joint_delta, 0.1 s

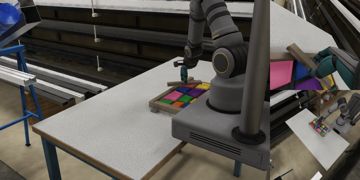R joints 21 28 -19 127 -8 -10 21, 383 -270 70, -1 1 -100, 67 -74 -1, 19, tips 13 23 104, 18 55 105, 4 56 105. Torso joints 583. Base. Camera -242 851 575, 59 -70 -39, -77 -63 -4

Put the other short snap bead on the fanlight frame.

R450585371402631576554485t501513496i500493498m500496499 B500500500
